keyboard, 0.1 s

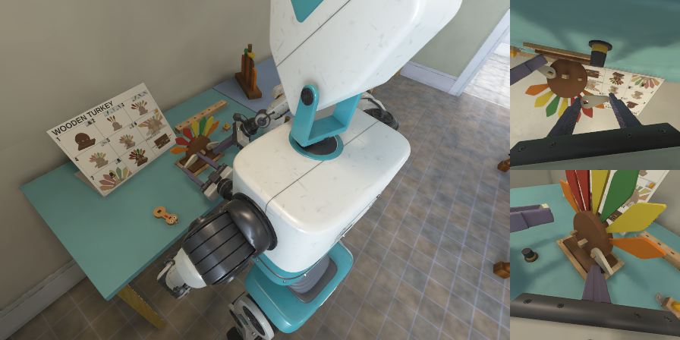R -111 787 786, -73 68 -6, -9 -1 100, 0. L -184 719 644, -75 7 66, -60 33 -73, 67. Base. Camera 820, 6 75 66, 100 -7 0

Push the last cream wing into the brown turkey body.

L> d1 f11 w8 k1 x10
